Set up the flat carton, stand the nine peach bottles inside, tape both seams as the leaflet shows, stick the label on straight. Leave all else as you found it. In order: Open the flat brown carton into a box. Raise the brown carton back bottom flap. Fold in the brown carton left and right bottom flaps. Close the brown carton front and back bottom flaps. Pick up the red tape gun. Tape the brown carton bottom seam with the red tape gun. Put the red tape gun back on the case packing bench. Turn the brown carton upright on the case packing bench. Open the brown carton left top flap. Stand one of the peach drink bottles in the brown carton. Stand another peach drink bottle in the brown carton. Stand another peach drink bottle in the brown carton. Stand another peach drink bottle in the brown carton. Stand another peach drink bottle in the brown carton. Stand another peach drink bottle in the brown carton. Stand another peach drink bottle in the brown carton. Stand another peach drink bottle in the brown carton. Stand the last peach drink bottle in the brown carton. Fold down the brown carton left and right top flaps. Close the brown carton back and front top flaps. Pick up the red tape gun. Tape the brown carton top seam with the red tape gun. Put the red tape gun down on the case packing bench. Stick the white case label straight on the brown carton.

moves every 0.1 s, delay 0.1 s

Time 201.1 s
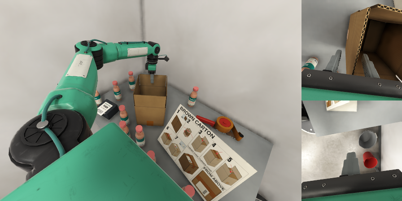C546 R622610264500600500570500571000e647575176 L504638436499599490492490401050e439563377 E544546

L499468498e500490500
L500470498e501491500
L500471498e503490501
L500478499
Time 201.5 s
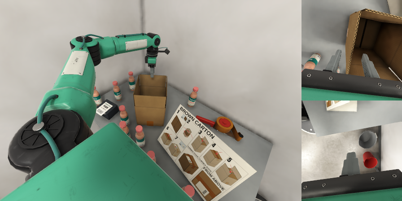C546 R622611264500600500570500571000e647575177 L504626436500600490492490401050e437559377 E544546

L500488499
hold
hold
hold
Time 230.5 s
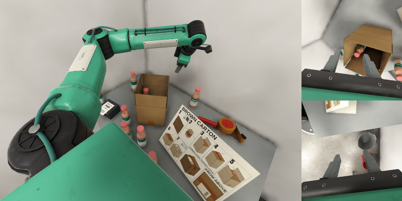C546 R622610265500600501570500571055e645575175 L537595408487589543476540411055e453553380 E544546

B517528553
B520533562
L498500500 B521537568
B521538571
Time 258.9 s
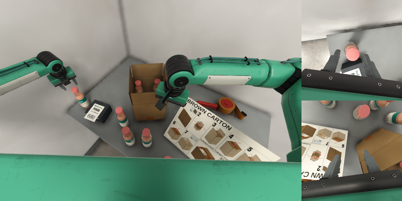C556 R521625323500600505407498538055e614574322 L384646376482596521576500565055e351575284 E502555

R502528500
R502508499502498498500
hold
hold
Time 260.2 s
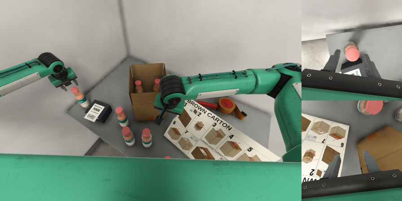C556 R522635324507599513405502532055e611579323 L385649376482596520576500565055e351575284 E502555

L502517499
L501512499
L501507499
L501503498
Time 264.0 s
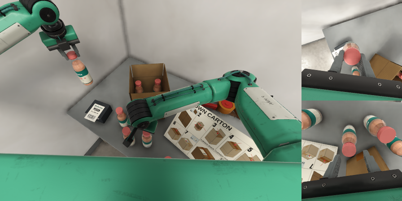C556 R496647309506599513406501533055e582592329 L416592375486596523587501549037e358563298 E502555

L537462498501508500500e518483524
L538463498500508500500e519474522
L541466499500508500500e520469521
L545471500501508500500e523470521
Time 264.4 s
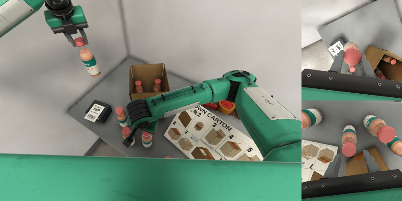C556 R496647309506599513406501533055e581592329 L432577375489596525592500538037e366555308 E502555

L548480501501508500500e529478524
L551487502500508500500e531477523
L552492503500508500500e533481523
L552495503501507500500e534490523
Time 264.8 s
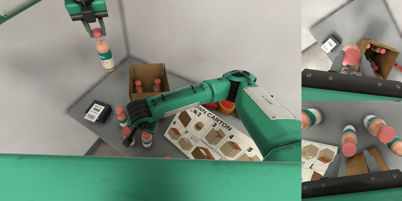C556 R496647309506599513406501533055e581592329 L453569376492596526596500527037e378543318 E502555

L553497503501508500500e536496523
L552497504500508500500e539495522
L552497503500508500500e540496520
L552498503500507500500e541496518
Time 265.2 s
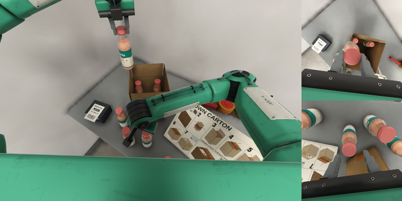C556 R496647309506599513406501533055e581592329 L476569379495596527599500515037e393539328 E502555

L549505504500506500500
L542514505501504500500
L525530506
L509542507500500499500
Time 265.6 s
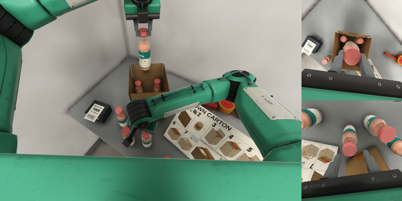C556 R496647309506599513406501533055e580592329 L494572381497596528600501508037e410539335 E502555

L499544507
L497540508e499520502
L498540508e501520502
L500540507e500521501
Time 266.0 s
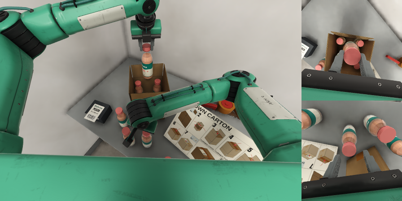C556 R496647309506599513406501533055e581592329 L496591385498596528600500508037e412549336 E502555

L500526503
L500506500
hold
hold
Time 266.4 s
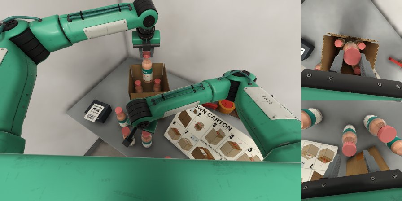C556 R496646309506599513406501533055e581591329 L496602387498596527600500508037e411554337 E502555

hold
hold
L500499500
L499499499
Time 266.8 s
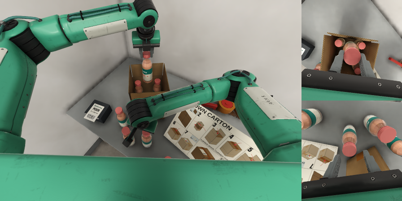C556 R496646309506599513406501533055e581591329 L496602387498596527600500508037e411554337 E502555

hold
hold
hold
L500520498e500508501
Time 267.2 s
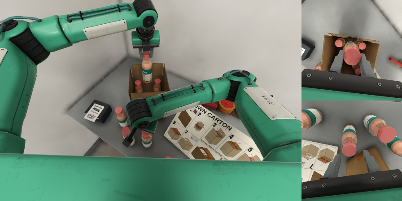C556 R496646309506599513406501533055e581592329 L496602387498596527600500508037e411554337 E502555

L499543498
L499552499
L499551500500499500500
L500551500e505526499
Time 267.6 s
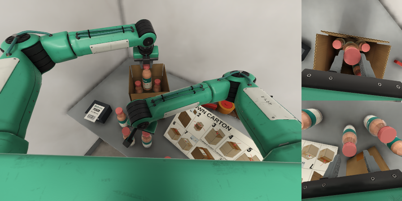C556 R496647309506599513406501533055e581592329 L495619387498596528600500508037e411563337 E502555

L501551499e505525498
L501549500e508526498
L500546502e509525498
L500534504e507518498
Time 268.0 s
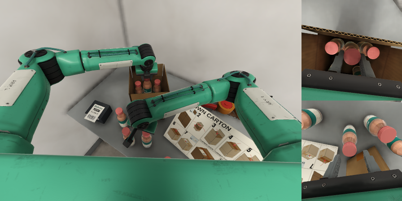C556 R496648309506599513406501533055e581592329 L495646388498596528600500509037e412575336 E502555

L500521506e507512499
L500511505e506506500
L500506503
L500501502
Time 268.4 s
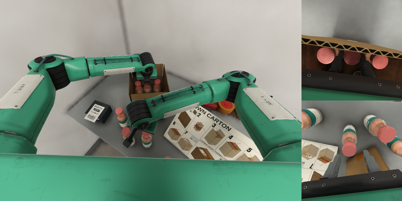C556 R496648309506599513406501533055e581592329 L495655390498596527600500508037e415581335 E502555

hold
hold
L499499501501500500510
L499499501502500500509
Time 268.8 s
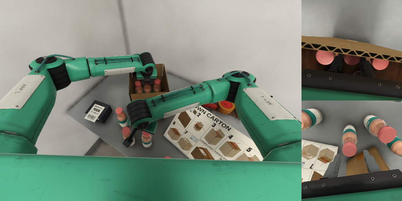C556 R496648309506599513406501533055e581592329 L495656391498596526600500508037e416581335 E502555

hold
hold
R501501498 L501497498500500500500
R503507498500500501500 L501487497
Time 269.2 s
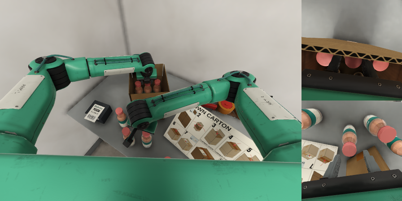C556 R496648309506599513406501533055e581592329 L495656391498596528600500508046e415581335 E502555

R505514497 L501474494
R504518497 L500461490
R502518498 L500451487e493475503
R500513499 L501448489
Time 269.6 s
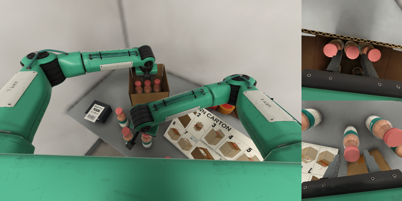C556 R497654309505599513406501533055e583595327 L495643388498596528600500508046e413577335 E502555

R500508499 L501451492
R501504499 L500469496
hold
hold
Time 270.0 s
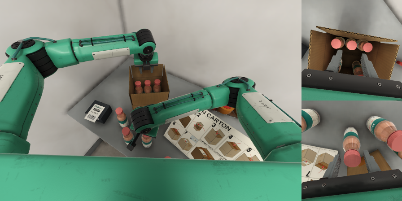C556 R497658309505599513406500533055e583597327 L495626386498596528600500508046e410567336 E502555

hold
R500499499500500500460
R500499499500500500460
R500499499500500500460
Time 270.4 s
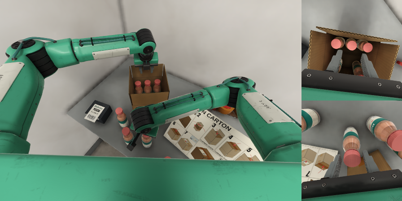C556 R497658309505599513406500533040e583597326 L495627386498596527600500508046e410567336 E502555

R500499499500500500490
R500499499500500500490
R500499499500500500490
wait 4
R501489499 L501476497500500500509
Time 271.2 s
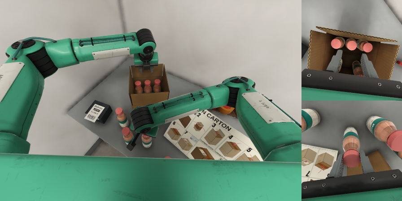C556 R497658309505599513406501533037e583597326 L495627386498596527600500508046e410567336 E502555

R501476499 L501455495e501477502
R500462498 L500451494e499474501
R499451498 L497460493e497481500
R499447499e499486507 L482477493e485490495
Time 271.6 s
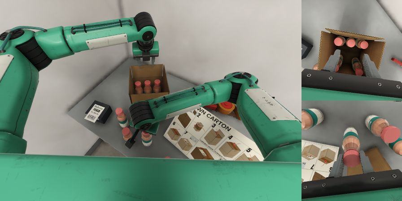C556 R497646309505599512406501533037e583593328 L495610384498596528600499508055e409560336 E502555

R499448500e497457514 L466493495e471498489
R499448499500501500500e497442516 L457499496e464501486
R499447500501503500500e497441511 L456500495501500500500
R499448499501508500500e496448507 L457500495
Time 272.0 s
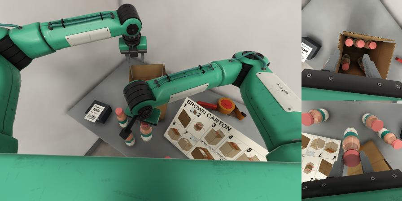C556 R497623309506599512406501534037e581576333 L480606382498596528600499509055e398556332 E502555

R500448499500515500500e497444503 L459499495500500501500e482500490
R501448499500518500500e498444500 L459499495e468502481
R501447500501518501500e502443496 L461500495e470503479
R500448503501518501500e503449493 L476500497
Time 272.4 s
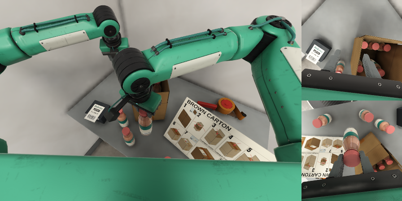C556 R497601309508599511416501554037e579551335 L462606381498596528600500508055e383557323 E502555

R501451509500518500500e505463493 L494499498
R504459523500518500500e510466491
R506468536501517500500e513467489
R505478543501517500500e511480492
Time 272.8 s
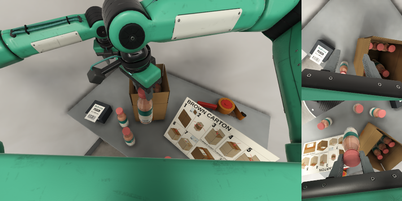C556 R498582317511599508434501575037e581533332 L458607381498596528600500508055e378557320 E502555

R504486547501518500500e507493496
R503489548501518500500e504499499
R504490548501518500500e501501500
R505491548500517500500e497501501
